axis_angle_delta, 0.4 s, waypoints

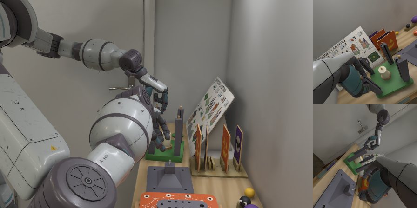R 543 37 985, 47 6 -88, 24 95 20, 40, tips 21 28 153, 30 88 155, 5 88 155. L 586 384 994, 4 1 -100, -97 24 -3, 11, tips 21 -36 153, 24 -79 155, 9 -55 79. Base. Camera 335 -972 1414, 17 95 -27, 98 -17 2

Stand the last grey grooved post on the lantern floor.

right position: -0.1 0.0 -0.1; rotation: 0.62 -0.16 0.77 0.1; gripper: 3.9; index: 0.0 0.0 0.0; middle: 0.0 -0.1 0.0
left position: 0.0 0.0 3.5; gripper: 2.4; thumb: 0.0 0.9 0.1; index: -0.1 -1.0 0.0; middle: 0.0 0.0 0.7
base: 0.0 0.0 0.0
